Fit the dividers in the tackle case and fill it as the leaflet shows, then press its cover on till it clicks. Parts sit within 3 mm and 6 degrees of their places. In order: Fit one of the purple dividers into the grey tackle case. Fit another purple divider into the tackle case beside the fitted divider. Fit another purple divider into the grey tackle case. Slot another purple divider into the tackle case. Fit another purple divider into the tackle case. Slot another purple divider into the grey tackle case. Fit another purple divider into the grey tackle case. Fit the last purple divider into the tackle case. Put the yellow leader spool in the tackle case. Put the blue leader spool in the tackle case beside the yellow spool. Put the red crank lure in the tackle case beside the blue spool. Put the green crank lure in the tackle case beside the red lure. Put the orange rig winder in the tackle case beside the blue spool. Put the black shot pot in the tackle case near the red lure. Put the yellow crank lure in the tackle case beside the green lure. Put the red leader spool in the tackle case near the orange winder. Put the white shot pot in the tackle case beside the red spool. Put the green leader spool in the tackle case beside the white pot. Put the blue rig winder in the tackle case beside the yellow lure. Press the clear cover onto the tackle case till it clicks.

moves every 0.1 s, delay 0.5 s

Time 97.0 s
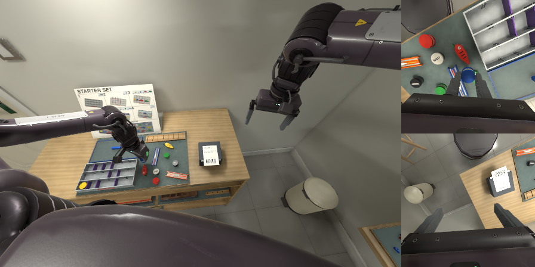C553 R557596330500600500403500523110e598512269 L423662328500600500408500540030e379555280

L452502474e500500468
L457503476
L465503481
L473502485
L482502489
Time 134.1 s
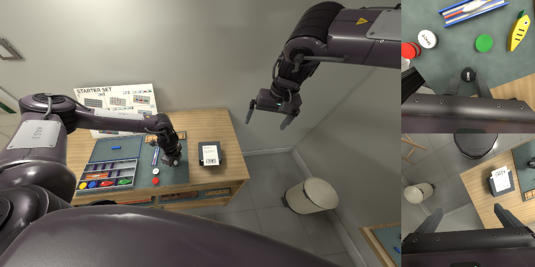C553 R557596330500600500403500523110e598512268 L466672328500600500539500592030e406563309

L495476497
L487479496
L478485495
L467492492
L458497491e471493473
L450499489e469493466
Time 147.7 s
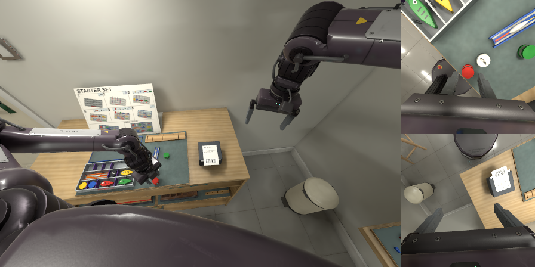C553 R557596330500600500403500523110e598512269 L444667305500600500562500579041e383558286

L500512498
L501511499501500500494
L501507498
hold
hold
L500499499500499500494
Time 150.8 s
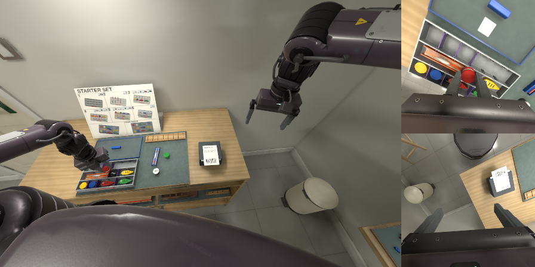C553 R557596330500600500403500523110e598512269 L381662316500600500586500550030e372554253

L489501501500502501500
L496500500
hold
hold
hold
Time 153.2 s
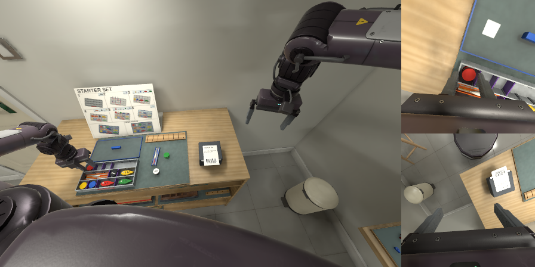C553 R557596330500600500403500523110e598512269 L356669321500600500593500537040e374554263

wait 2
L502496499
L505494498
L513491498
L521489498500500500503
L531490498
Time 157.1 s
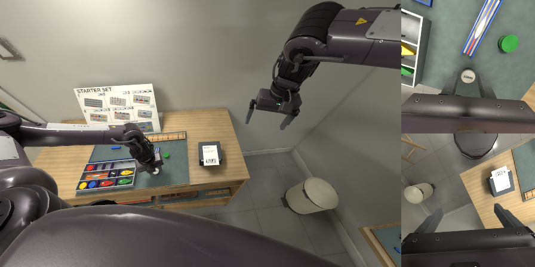C553 R557596330500600500403500523110e598512269 L442672317500600500593500537039e386560291

L501499499500500500497
hold
L501499498500500500497
hold
L500498499
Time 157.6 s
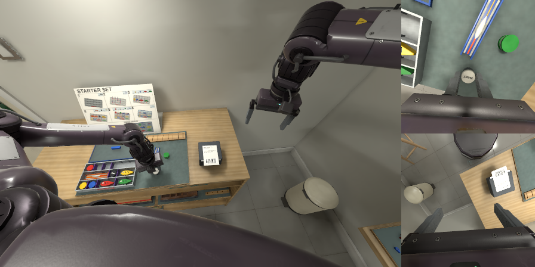C553 R557596330500600500403500523110e598512269 L442672317500600500593500537032e386560291

L500493499
L500487499
L499481499
L496477499
L488480500
L478485501
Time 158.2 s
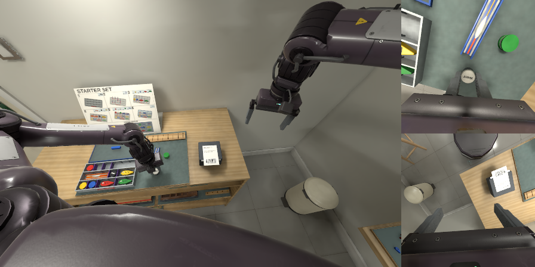C553 R557596330500600500403500523110e598512269 L442672317500600500593500537030e386560291

L468491501
L459497502
L451499502
L445499503
L442499503
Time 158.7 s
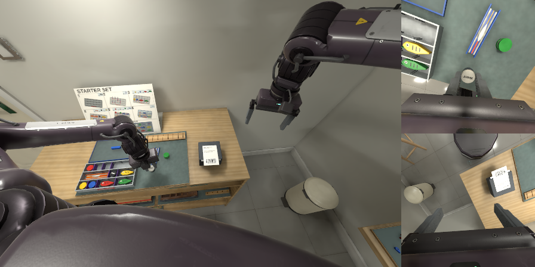C553 R557596330500600500403500523110e598512269 L438662317500600500593500537030e382557285

L442499503
L442500503
L443501503e499500488
L446502503e500501493
L451502503e501502500
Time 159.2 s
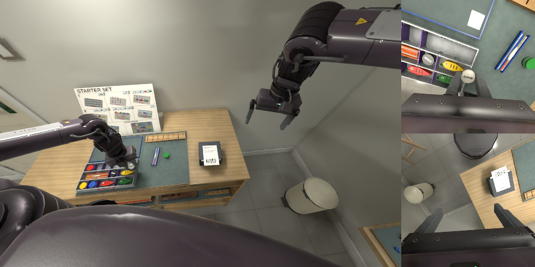C553 R557596330500600500403500523110e598512269 L412661319500600500593500537030e375555268

L460502501e501501503
L470502501
L480501501
L488501500
L495500499
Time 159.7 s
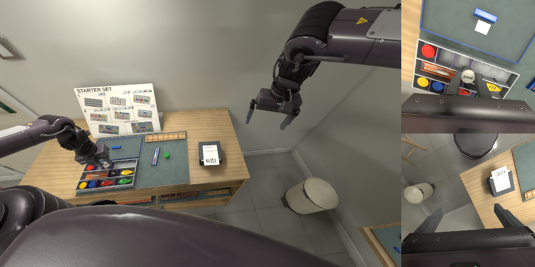C553 R557596330500600500403500523110e598512269 L380662321501600500593499537030e373554258

hold
hold
hold
L501505499500499501496
L502511499500499500508
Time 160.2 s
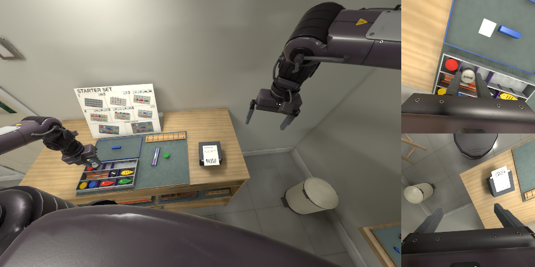C553 R557596330500600500403500523110e598512269 L367664322500600500593500537030e373554259

L502512499
L501509499
L500505498
L500501499500500500510
L501499499500500500508
hold
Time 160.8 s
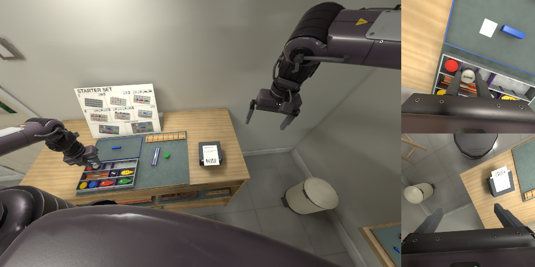C553 R557596330500600500403500523110e598512269 L367666322500600500593500537030e373554261

L501499499
hold
hold
hold
hold
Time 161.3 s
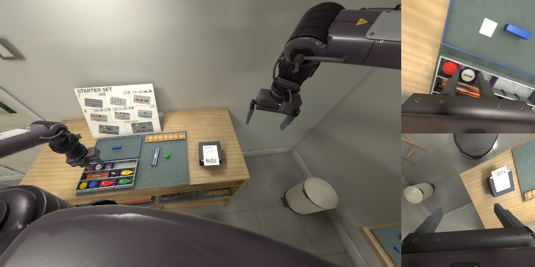C553 R557596330500600500403500523110e598512269 L367670322500600500593500537040e373555263

L502496499
L505493500501501501500
L513491501
L521490502500502500503
L531491505500503500500
L540493508500503500500
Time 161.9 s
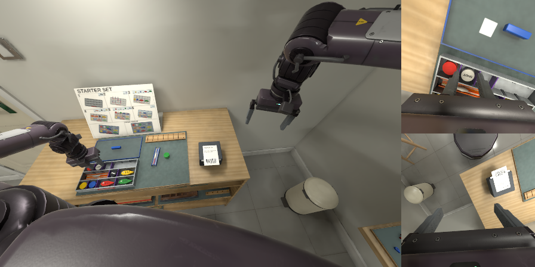C553 R557596330500600500403500523110e598512269 L367670322500600500593500537038e373555263

L548495509499504500500
L554498511500505500500
L557499511500505500500
L558499511500505500500
L558499511500505500500
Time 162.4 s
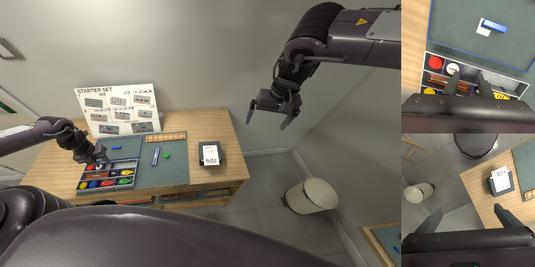C553 R557596330500600500403500523110e598512269 L379665325500600501594500534038e373554262

L558499511500505499500e519502540
L558500511500505499500e523501541
L557500512500505500500e527504541
L554502510500505500500e529506538
L548502509500504500500e529506533
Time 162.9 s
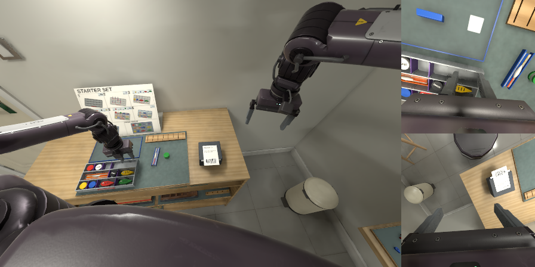C553 R557596330500600500403500523110e598512269 L409665331499600500597501525041e377556274

L540502507500503500500e527506527
L531503505501503500500e523504521
L521502503
L512501501500501500500
L505500500
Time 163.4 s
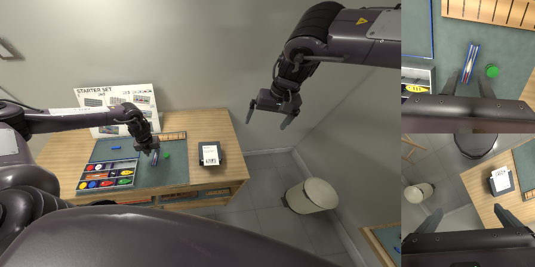C553 R557596330500600500403500523110e598512268 L439665338500600500599500516041e389557295

hold
hold
hold
hold
hold
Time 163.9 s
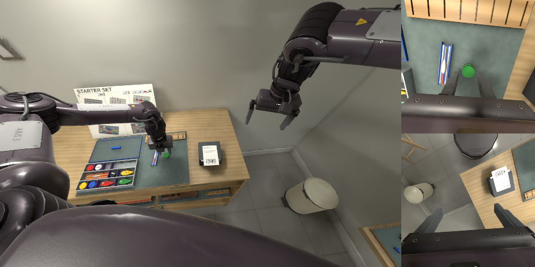C553 R557596330500600500403500523110e598512268 L452667340499600500599501512041e399560304

L500499499
hold
hold
L500505498
L499511498
L499513498
L500511499501500500494
L500506499
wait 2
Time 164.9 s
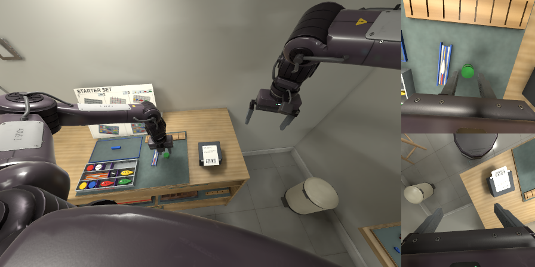C553 R557596330500600500403500523110e598512268 L452668340500600500599500512041e400560305

L501499498500500500494
hold
L501499499500500500494
hold
L500498499
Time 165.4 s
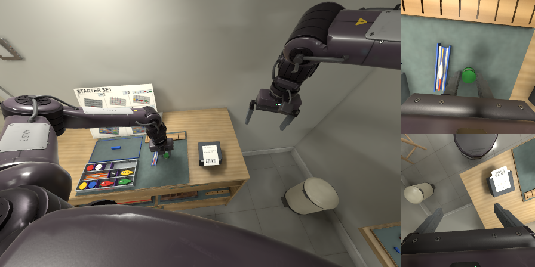C553 R557596330500600500403500523110e598512268 L451673340500600500599500512035e400562305

L500493499
L500487499
L498481498
L495478497
L488479496
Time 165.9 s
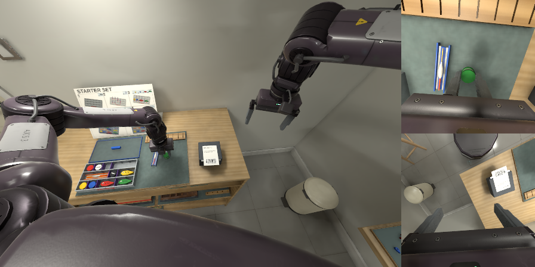C553 R557596330500600500403500523110e598512268 L452673340500600500599500512030e401562305

L479485493
L468492491
L459497489
L451499488
L445499487
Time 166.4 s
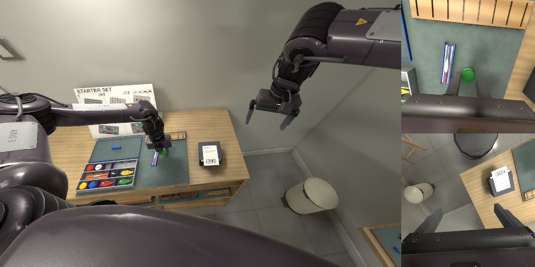C553 R557596330500600500403500523110e598512268 L450664340500600501599500512030e397559303

L443499485
L443500485
L443500485
L444501485
L447502487
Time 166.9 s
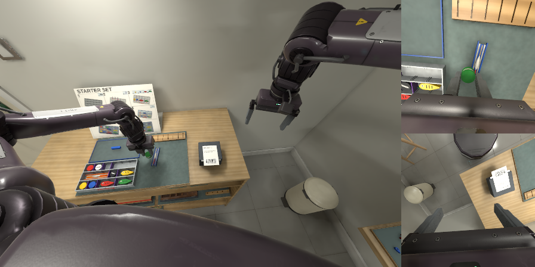C553 R557596330500600500403500523110e598512268 L428662335500600500599500512030e385556289

L452502488
L461503489
L470503492e499501492
L480501494e500502496
L489500496e501501499
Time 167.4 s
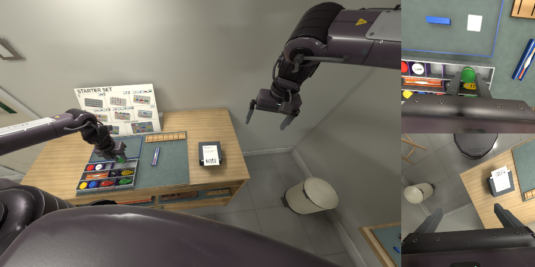C553 R557596330500600500403500523110e598512269 L396662327500600500599500512030e375555268

L495500498e501501502
hold
hold
hold
hold
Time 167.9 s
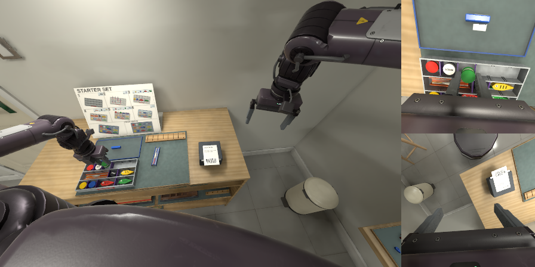C553 R557596330500600500403500523110e598512269 L378664323500600500599500512030e373554260

hold
L502498499
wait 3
L500505499500500500508
L500511499
L501512499
